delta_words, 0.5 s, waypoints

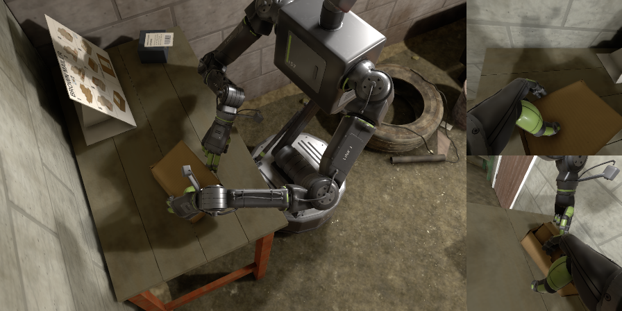R -74 1109 607, -7 99 -12, -44 -14 -89, 68, tips 15 4 124, 24 90 125, 7 85 125, -10 40 66, -21 39 59. L -183 1100 485, -8 73 68, 82 -34 46, 68, tips 22 -6 125, 24 -89 126, 6 -88 125, -10 -40 66, -22 -39 60. Base. Camera 1995, -2 87 49, 100 2 0

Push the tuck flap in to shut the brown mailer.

R right 18 up 9 away 15 cw 1 open 3t500500500m500506500r500500500l500500499 L right 6 down 15 away 7 tipnear 16 cw 2 tipleft 11 close 2t484499499i500500500m500503500r500500500l500500500 B500500500
